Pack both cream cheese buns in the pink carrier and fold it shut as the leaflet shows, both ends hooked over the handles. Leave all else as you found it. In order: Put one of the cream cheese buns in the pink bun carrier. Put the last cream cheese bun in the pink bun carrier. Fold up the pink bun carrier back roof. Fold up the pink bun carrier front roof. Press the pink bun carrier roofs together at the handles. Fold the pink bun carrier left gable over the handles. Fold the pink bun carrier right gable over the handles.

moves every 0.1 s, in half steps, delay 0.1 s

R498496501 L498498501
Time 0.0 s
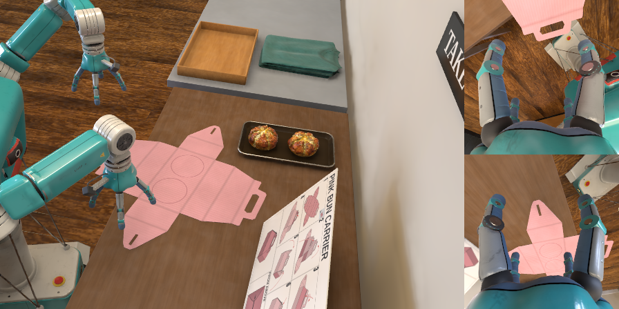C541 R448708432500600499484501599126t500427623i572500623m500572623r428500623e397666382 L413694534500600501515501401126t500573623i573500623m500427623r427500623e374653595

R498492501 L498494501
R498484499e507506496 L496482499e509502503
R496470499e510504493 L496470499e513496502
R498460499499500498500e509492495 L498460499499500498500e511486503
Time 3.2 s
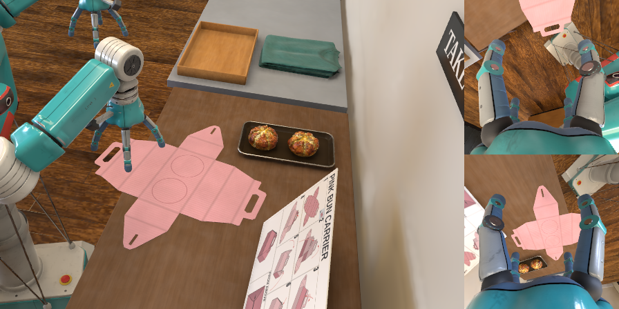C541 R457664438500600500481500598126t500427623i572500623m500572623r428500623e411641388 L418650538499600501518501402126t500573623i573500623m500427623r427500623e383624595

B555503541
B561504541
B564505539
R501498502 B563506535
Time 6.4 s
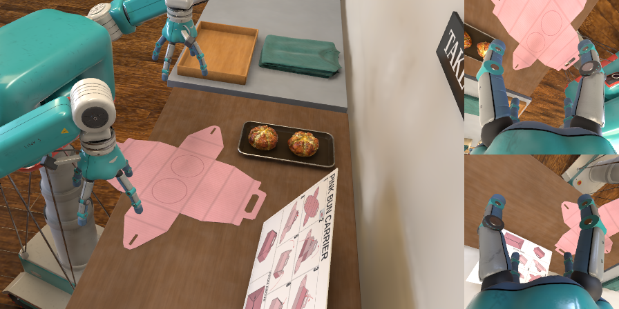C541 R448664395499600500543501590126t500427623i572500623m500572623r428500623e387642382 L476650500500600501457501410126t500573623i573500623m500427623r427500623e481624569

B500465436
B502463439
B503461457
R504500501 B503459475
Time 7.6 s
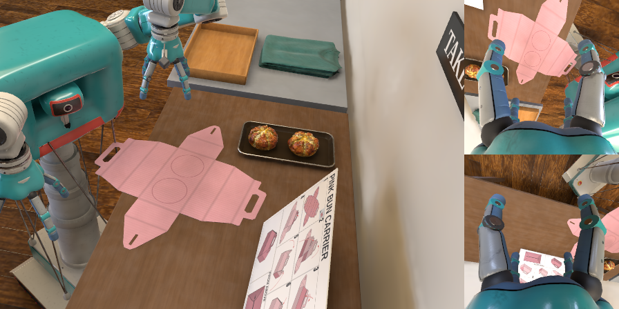C541 R419665383499600499563501578126t500427623i572500623m500572623r428500623e354642385 L471650478500600501437501422126t500573623i573500623m500427623r427500623e492624541

hold
hold
R523518527507502494500e501496502 L529520521499500498500t500498500i498500500m500502500r502500500e511496536 B500500500
R547538553512504486500e503492503 L562542540501500496500t500497501i496500502m500504502r505500502e517490570
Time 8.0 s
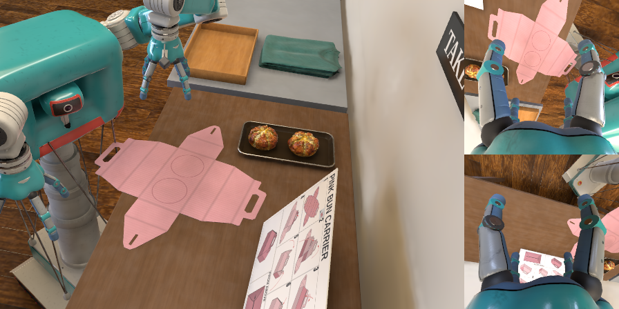C541 R421667385501600501563498578126t500427623i572500623m500572623r428500623e354641386 L473652479501600501437501422126t500572623i572500623m500428623r428500623e493623545

R554544563516504483500e509506502 L576552552501500496500t500490503i485500504m500515504r515500504e515490579
R559544564516502483500e523522499 L578550552498498494500t500498501i496500501m500504501r504500501e518506574
R561548559516504485500e529532498 L579552547500498494500t500492502i487500503m500513503r512500503e521524565
R558546560516504485500e527536498 L577552548501498496500t500503498i505500497m500495497r494500497
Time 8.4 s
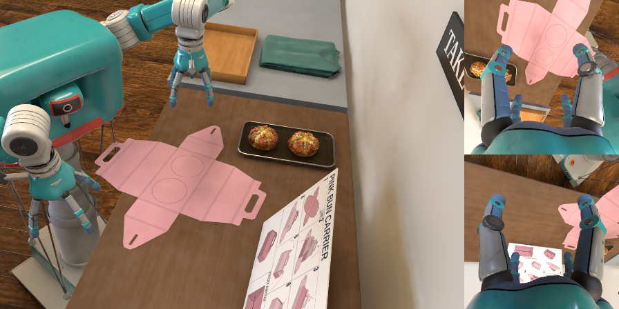C541 R434677399513598513564482575126t500427623i572500623m500572623r428500623e358645386 L490664490504600501438504422115t500566625i563500626m500437626r437500626e497625560

R554546561518504484500e527544498 L575550548501498496500t500498500i497500500m500503500r503500500
R553546559518506482500e529548500 L575550547500500494500t500505498i508500497m500492497r492500497
R555548559516506483500e528544502 L576550544500500494500r495500498
R556546561516504483500 L575552547500498494500
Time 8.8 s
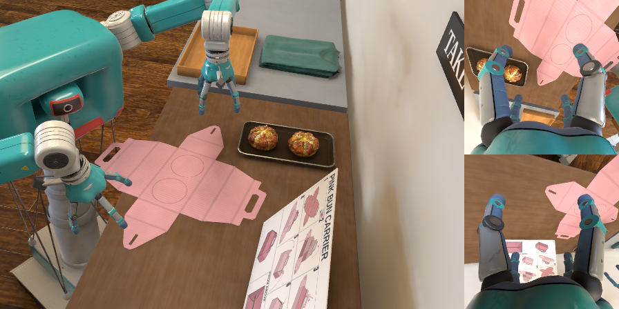C541 R447688412525594524563465569126t500427623i572500623m500572623r428500623e364654385 L507676500508600502438506421121t500568624i566500624m500434624r434500624e500632571

R556546561516504485500 L575550548500498494500t500501499
R550542556514504485500 L575550548
R531526534509502489500 L575550548501500496500
R510506514 L575550548500498494500
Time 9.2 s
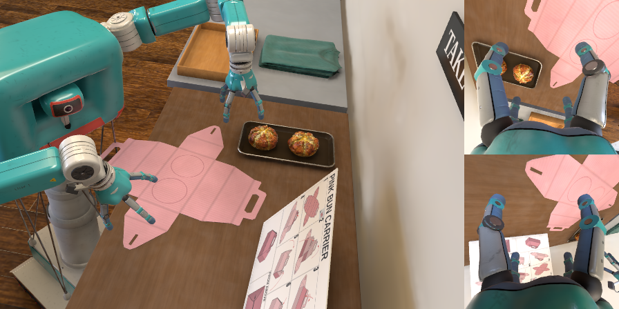C541 R458696423535588533561452563126t500427623i572500623m500572623r428500623e370662387 L524688511511599502439509421124t500569623i568500623m500432623r432500623e501638580

L575550547500498494500
L575550547500500494500
L577552548500500494500
L577550548500498494500
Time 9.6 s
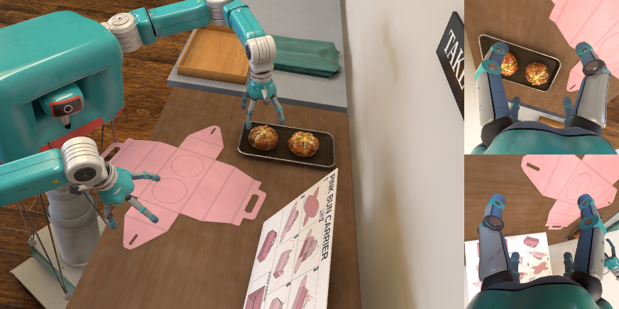C541 R458696423536587533560452563126t500427623i572500623m500572623r428500623e370662387 L539698519515599503440511421124t500569623i569500623m500431623r432500623e502643584

L575550548500498494500
L575550547500500494500
L575550547500500494500
L576550546500498494500
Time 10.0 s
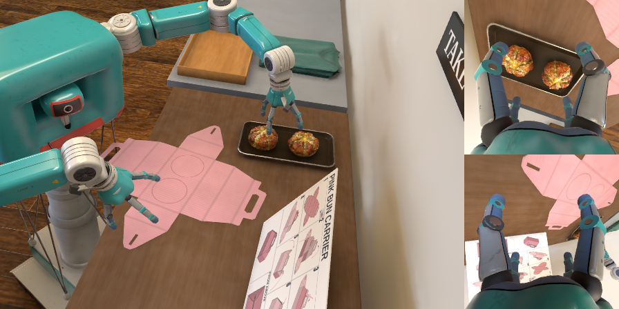C541 R458696423536587533560452563126t500427623i572500623m500572623r428500623e370662387 L556710530518598503441514420124t500569623i569500623m500431623r432500623e503649586

L575550547500498494500
L567546543
L542528529499500496500
L516508510
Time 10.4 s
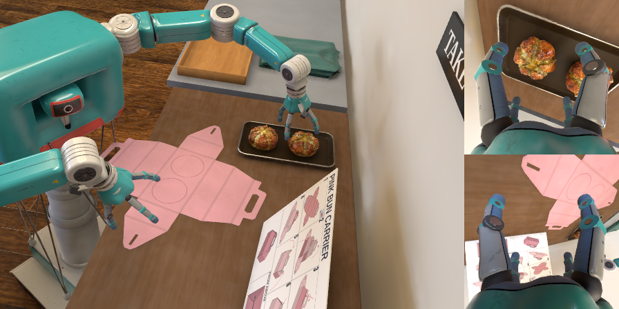C541 R458696423536588533560452563126t500427623i572500623m500572623r428500623e370662387 L572721539522598503442515420124t500569623i569500623m500431623r432500623e504657583

hold
L498496501
hold
hold
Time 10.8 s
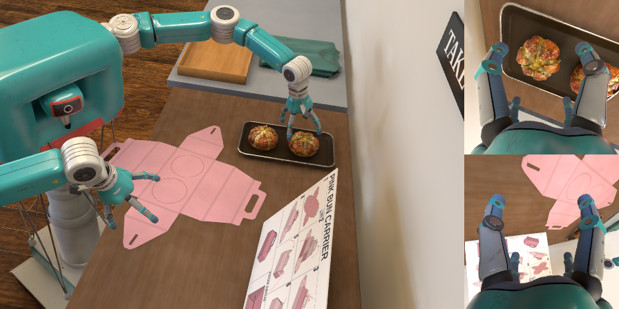C541 R458696423536588533560452563126t500427623i572500623m500572623r428500623e370662387 L572721540522597503442516420124t500569623i569500623m500431623r432500623e504657583

hold
hold
R498496501 L496496501
R496496501 L496494501
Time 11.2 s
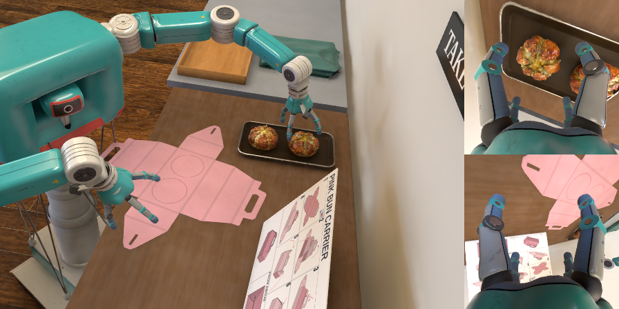C541 R458696423535588533560452563126t500427623i572500623m500572623r428500623e370662387 L572721540522597503442516420124t500569623i569500623m500431623r432500623e504657583

hold
hold
hold
L513514500498500509500
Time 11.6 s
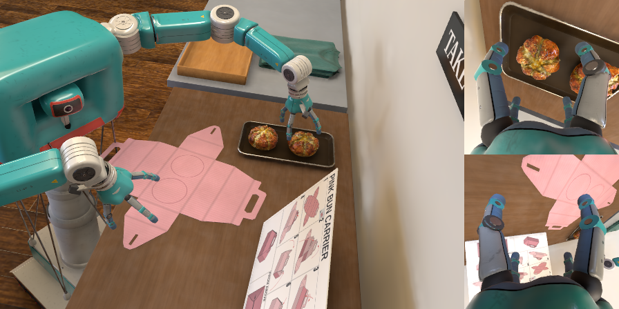C541 R458696423536587533560452563126t500427623i572500623m500572623r428500623e370662387 L572721540522597503442516420124t500569623i569500623m500431623r432500623e504657583

L525532501499500517500
L525544501498500515500
L517544501498500509500
L509542503
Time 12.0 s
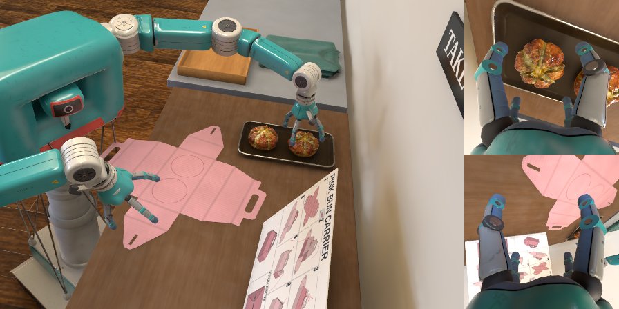C541 R458696423535588533560452563126t500427623i572500623m500572623r428500623e370662387 L576728540513599502441509420124t500569623i569500623m500431623r432500623e506663574

L505542503
L504542501
L504540501
L502524501
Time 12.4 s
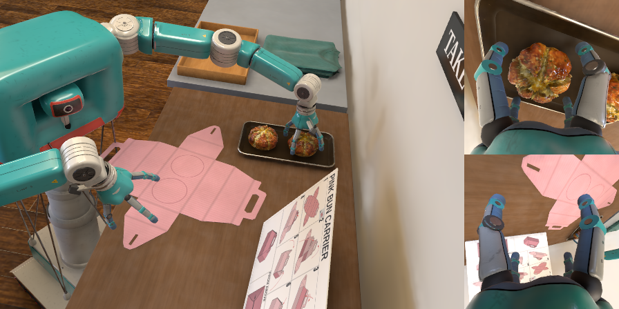C541 R458696423536588533560452563126t500427623i572500623m500572623r428500623e370662387 L578739540512599502441509420124t500569623i569500623m500431623r432500623e506671566

R499496502
hold
hold
hold
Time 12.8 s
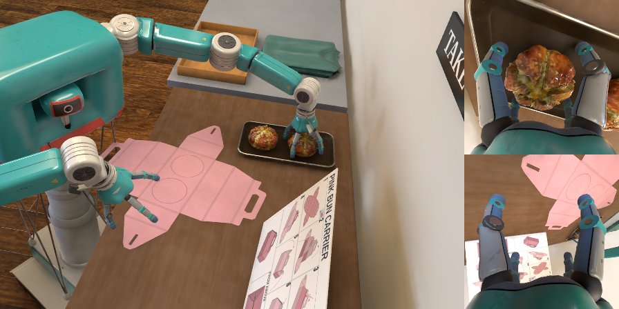C541 R458696423536588533560452563126t500427623i572500623m500572623r428500623e370662387 L578741540512599502441509420124t500569623i569500623m500431623r432500623e506672566

hold
Lt500490500i492500500m500508500r508500500
Lt500486500i489500500m500511500r512500500
Li489500500m500511500r511500500
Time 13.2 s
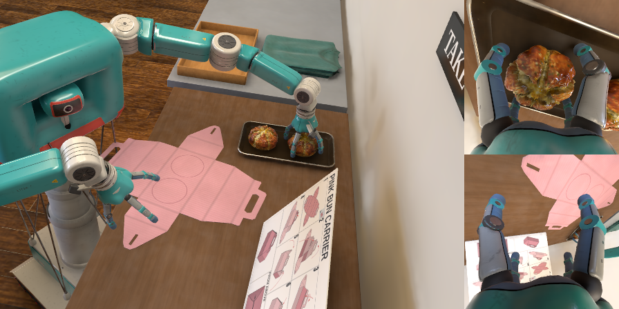C541 R458696423536587533560452563126t500427623i572500623m500572623r428500623e370662387 L578740540512599502441509420109t500561623i562500624m500438624r438500624e506672566

Lt500493500i490500500m500510500r511500500
Lt500496500i489500500m500511500r511500500
Lt500496500i489500500m500511500r511500500
Lt500495500i490500500m500511500r505500500
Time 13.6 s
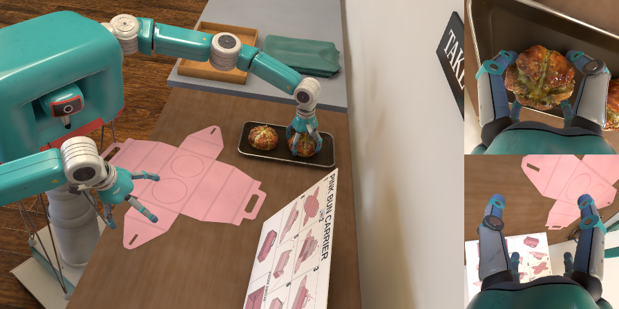C541 R458696423536587533560452563126t500427623i572500623m500572623r428500623e370662387 L578740540512599502441509420091t500554623i550500624m500449624r450500623e506672566

Lt500493500i496500500m500504500r505500500
Lt500491500i496500500m500504500
Lt500492500i496500500m500504500
Lt500497500r505500500
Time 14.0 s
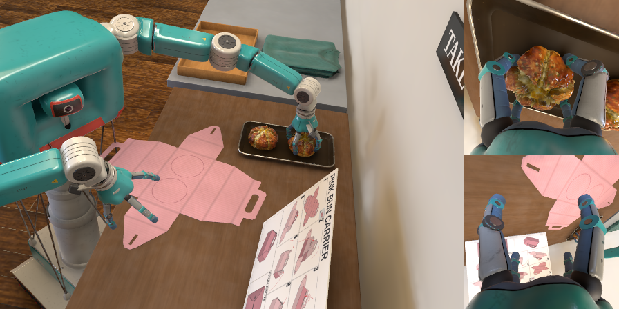C541 R458696423536587533560452563126t500427623i572500623m500572623r428500623e370662387 L578740540512599502441509420082t500548623i547500624m500452624r452500623e506672566

Lt500496500
Lt500499500i500500499m500501500r501500500
Lt500497500i497500500m500503500r503500500
L500486500m500504500
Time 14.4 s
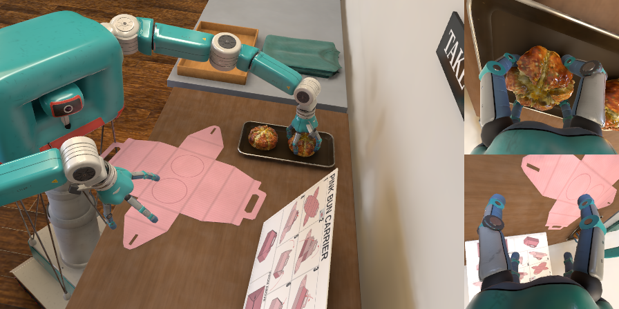C541 R458696423536587533560452563126t500427623i572500623m500572623r428500623e370662387 L578740540512599502441509420081t500547623i547500623m500452624r454500623e506672566

L500464500i496500500
L499440502
L497422503m500504499r503500499
L488420495i497500499
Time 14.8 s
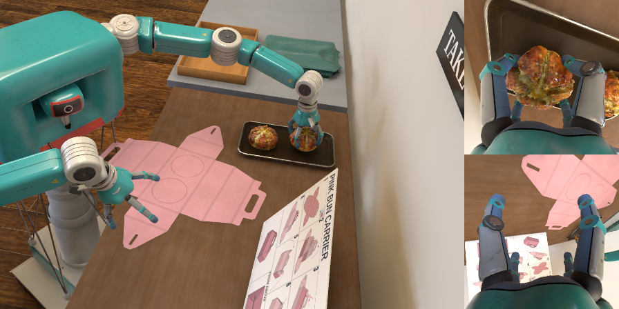C541 R458696423536588533560452563126t500427623i572500623m500572623r428500623e370662387 L578730540512599502441509420079t500546623i545500623m500454624r454500623e506666569

L471434486t500497500i496500500r503500500
L448456474r503500500e495456547
L426478464t500497500m500503500
L411490454t500497500r504500500
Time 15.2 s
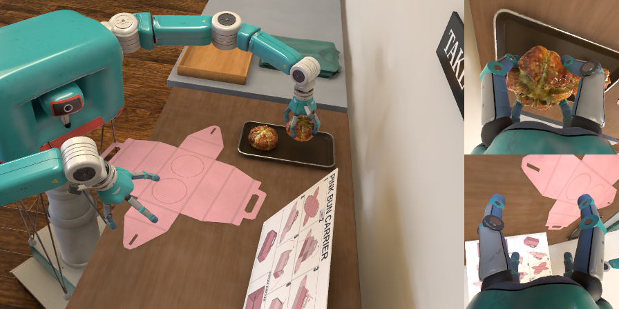C541 R458696423536587533560452563126t500427623i572500623m500572623r428500623e369661387 L568720534512599502441509420077t500545623i544500624m500455623r455500623e505656578

L404498451
L405496449m500504500
L406498451t500497500i496500500
L404498451
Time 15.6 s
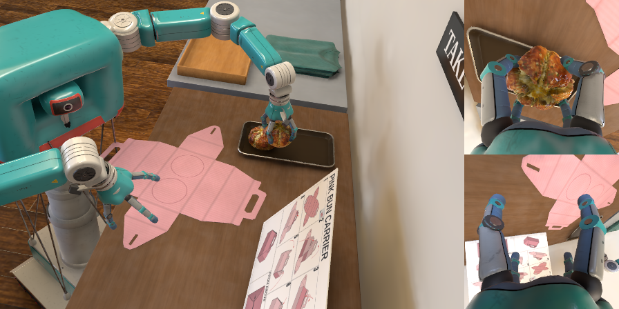C541 R458696423535588533560452563126t500427623i572500623m500572623r428500623e369662387 L551720525513599502441509420076t500545623i544500624m500455623r456500623e504654583

R498496501 L404498451r504500500
L406498451t500497499i497500499e502492485
L406498451i497500499e503492476
L404498451t500497499i496500499m500504499e504494472
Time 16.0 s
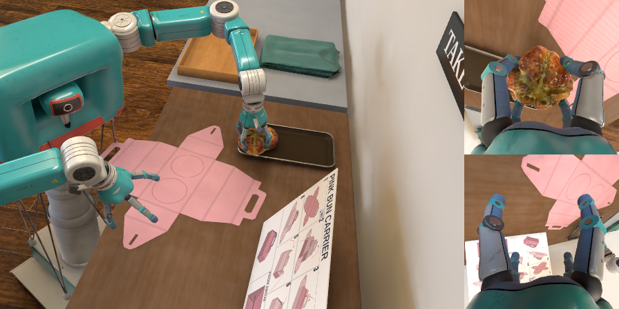C541 R458696423535588533560452563126t500427623i572500623m500572623r428500623e369662387 L528721513513599502441509420074t500543623i543500623m500456623r457500623e504652581

L406496451t500497500m500504500
L407498453501500502500i497500500
L407498453t500498500i498500500m500503500
L406498451m500502500r502500500
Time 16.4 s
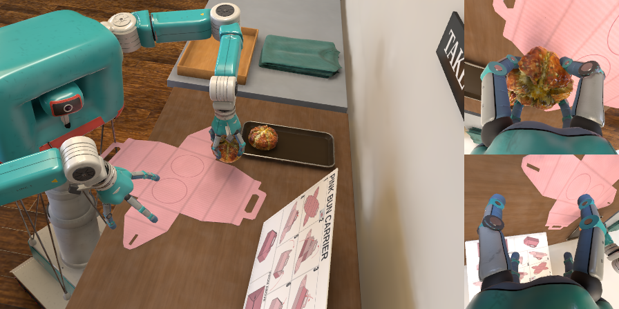C541 R458696423536588533560452563126t500427623i572500623m500572623r428500623e369662387 L507721502512599502441509420073t500543623i542500623m500456623r457500623e505652572

L406498451
L407500453t500499500i499500500
L411502454r501500500e495504428
L418510458e490504426
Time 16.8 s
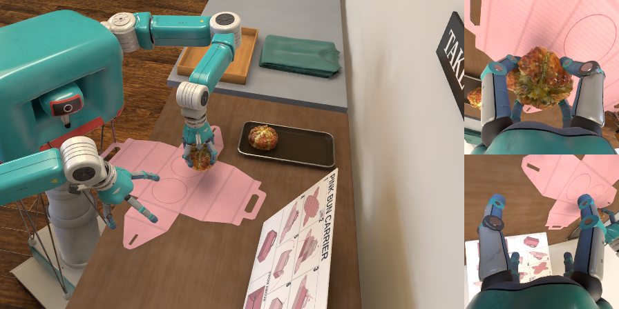C541 R458696423536588533560452563126t500427623i572500623m500572623r428500623e369662387 L488722492512599502441509420073t500543623i543500623m500456623r457500624e505653557

L426524464m500501500
L434536468i498500500m500502500
L443542471t500498500i497500500m500503500r503500500
L458534479
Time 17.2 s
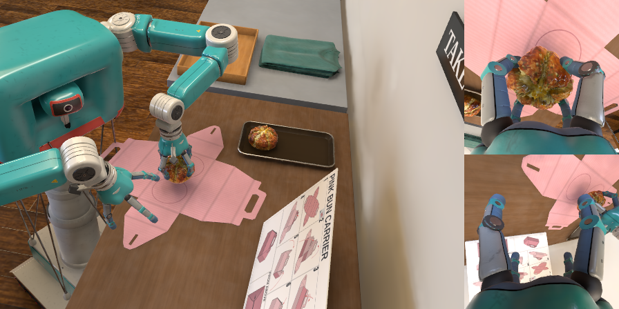C541 R458696423536588533560452563126t500427623i572500623m500572623r428500623e369662387 L475728485512599502441509420074t500543623i543500623m500456623r456500624e503656547

L481516491t500497500
L494502500
Lt500498500
L498496501m500502500
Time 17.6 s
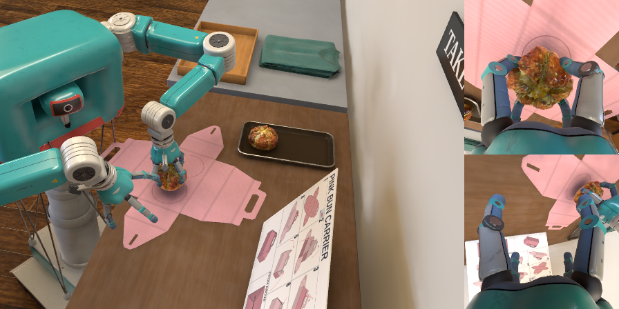C541 R458696423536588533560452563126t500427623i572500623m500572623r428500623e369662387 L471732483512599502441508420073t500542623i543500623m500456623r457500624e502659541

L500496500i498500500
Lt500499500r502500500
Li499500500
hold
